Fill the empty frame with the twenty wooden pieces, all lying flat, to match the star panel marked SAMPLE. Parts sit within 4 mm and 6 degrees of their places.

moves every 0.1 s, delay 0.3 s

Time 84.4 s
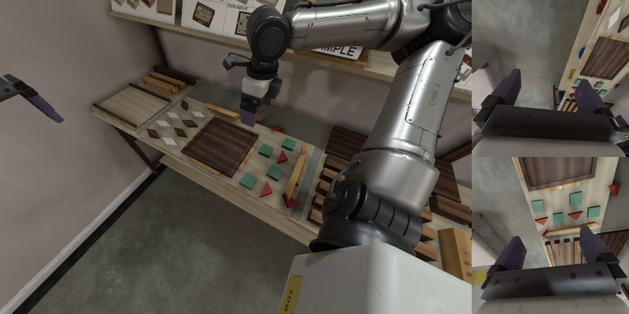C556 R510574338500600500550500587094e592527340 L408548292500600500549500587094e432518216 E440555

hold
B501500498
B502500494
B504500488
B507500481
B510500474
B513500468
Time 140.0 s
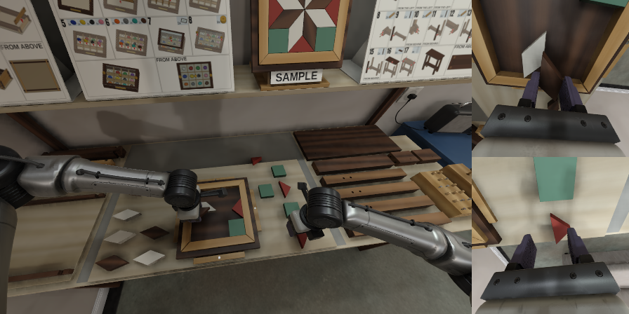C551 R551637283500600500598500518056e625594249 L464635296500600500510500400037e388560286 E505551

R501507499 L500506500
R500505500 L500504500
L500502500
hold
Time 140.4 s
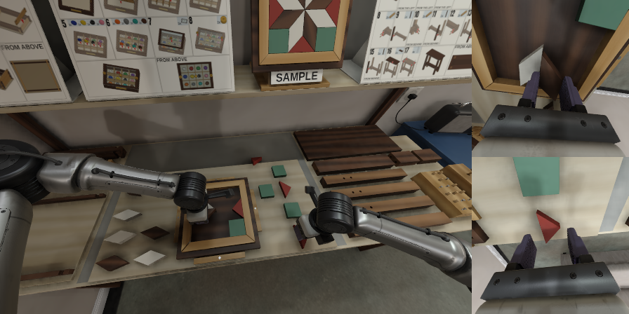C551 R554639282500600500598500518056e627594246 L467638295500600500512500401037e392561288 E505551

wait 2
R500501500 L500501500
R500504500500499500500 L500503500
R500506500 L500504500
R500506500 L500504500
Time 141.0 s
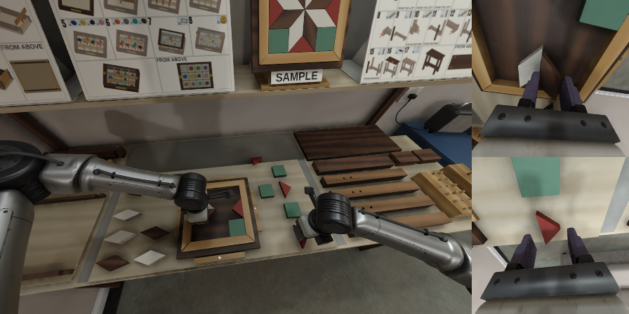C551 R554640282500600500598500518056e627595246 L467638295500600500512500401037e392561288 E505551

R500505500 L500504500
R501506500 L500504500
R501506500 L500504500
R500506499 L500504500
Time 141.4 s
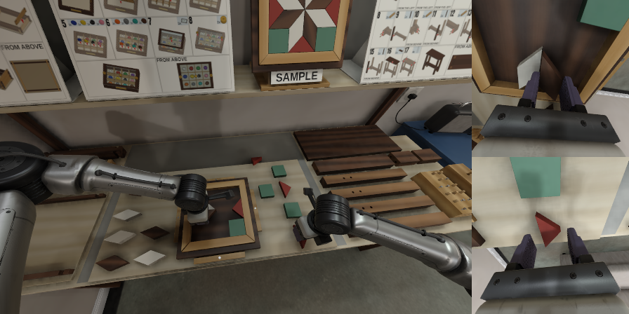C551 R554642282500600500598500519056e627596245 L467640295500600500512500401037e392562288 E505551

R500506500 L500504500
R500506500 L500504500
R500506500 L500505500
R500505500 L500505500
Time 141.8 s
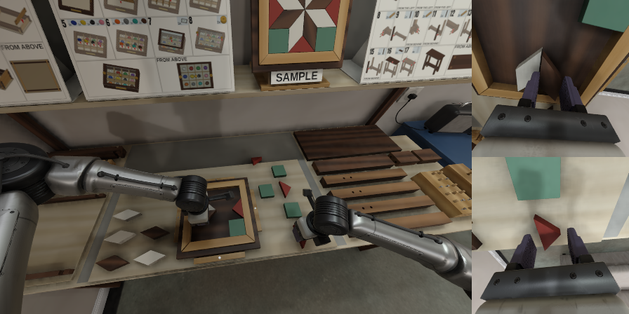C551 R554644282500600500598500519056e627596245 L467641295500600500512500401037e392563288 E505551

R500504500
L500501500
R500501500
R500500500500500500472 L500500500500500500510
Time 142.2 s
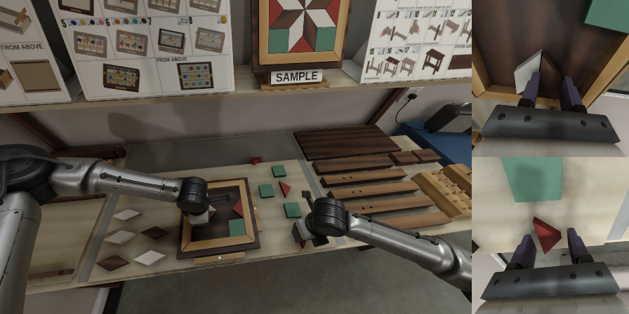C551 R554647282500600500598500519056e627598245 L467643295500600500512500401037e392565288 E505551

L500500500500500500509
hold
hold
hold
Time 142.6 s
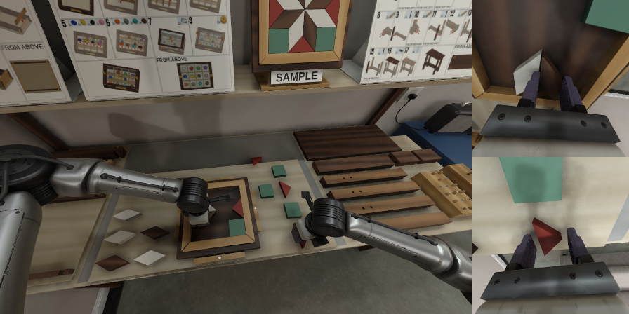C551 R554647282500600500598500519056e627598245 L467644295500600500512500401037e392565288 E505551

hold
hold
hold
R500498500 L500497500500501500500
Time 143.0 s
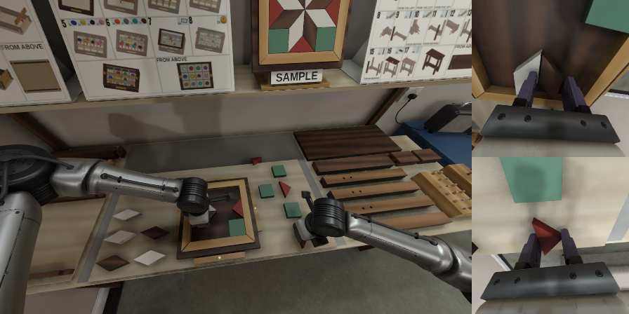C551 R554647282500600500598500519037e627598245 L467644295500600500512500401046e392565288 E505551

R500493500 L501492500500503500500
R498482500500496500500e501488505 L502480499500509500500
R494472499500491500500 L504470497500517500500
R486464496500480500500 L508466494500526500500
R476462493500470500500 L512468490500532500500e506477500
R467468490500463500500 L515477488500534500500
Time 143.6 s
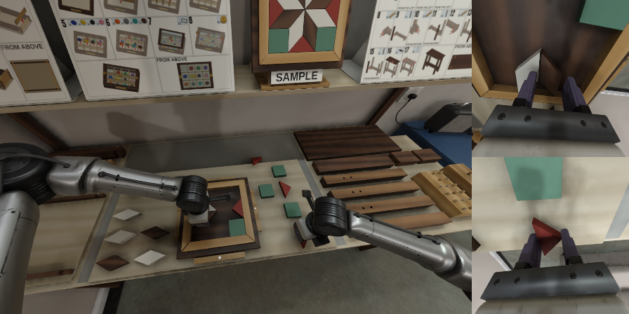C551 R554644282500600500598500521037e627596246 L467640295500600500507500400046e392562288 E505551

R462477489500461500500 L516487488500535500500
R464488490500462500500 L513496490500533500500
R471497491500465500500 L510500492500530500500
R481503494499475500500 L507503495500522500500
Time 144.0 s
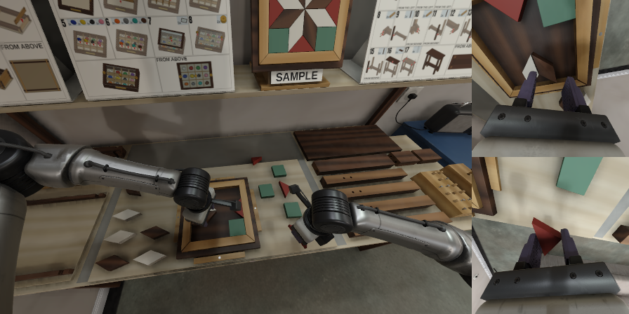C551 R543628279500600500578500562037e619589257 L473626291500600500459500409046e396553289 E505551

R490506497500486500500 L504506497500513500500
R497506499500494500500 L501507499
R499506500 L500507499499502500500e501501501
R500505500 L500504500
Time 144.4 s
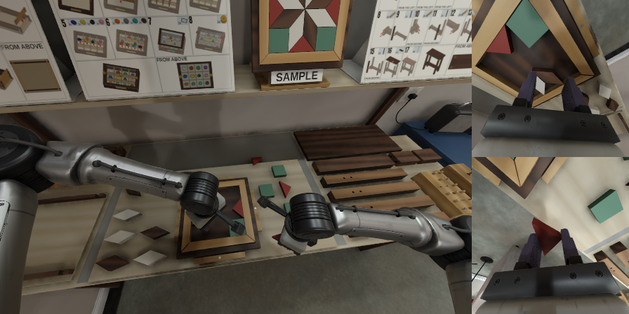C551 R532626276500600500547500588037e613590264 L476626288500600500430500429046e399554290 E505551

L500502501
hold
hold
hold
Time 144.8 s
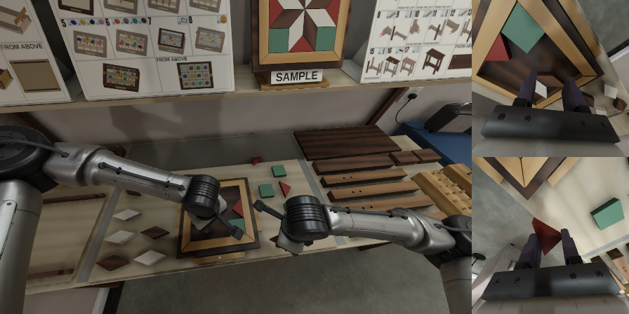C551 R532629275500600500542500591037e612591264 L477629288500600499426500433046e400555290 E505551

B500500503
B500500513
B500500527
B500500542
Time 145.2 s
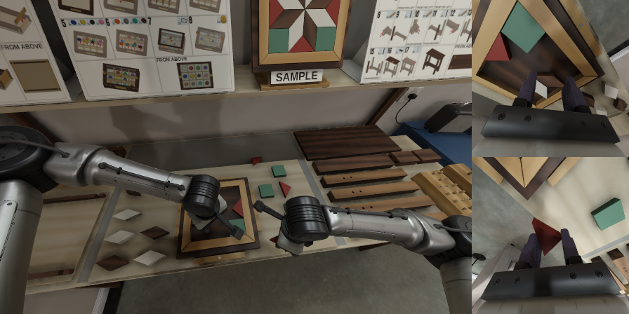C551 R532629275500600500542500591037e612591264 L477629288500600499426500433046e400555290 E505551

B500500555
B500500565
B500500572
B500500576
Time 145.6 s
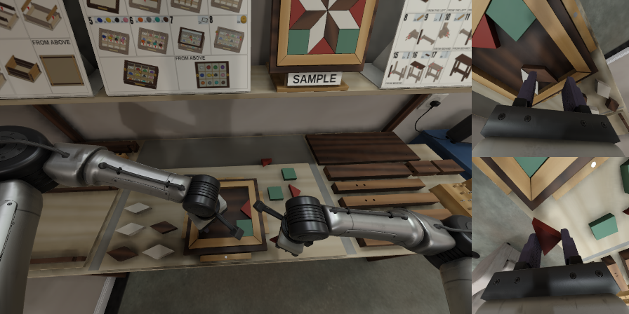C551 R532629275500600500542500591037e612591264 L477629288500600500426500433046e400555290 E505551

B500500578
B500500576
R500500500 B500500570
B500500562
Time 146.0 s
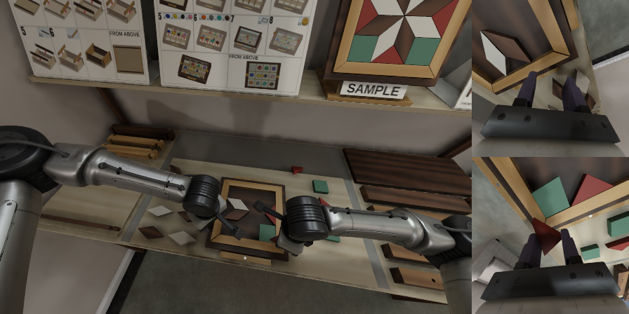C551 R532629275500600500542500591037e612591264 L476629288500600500426500433046e400555290 E505551

B500500552
B500500540
B500500526
B500500511
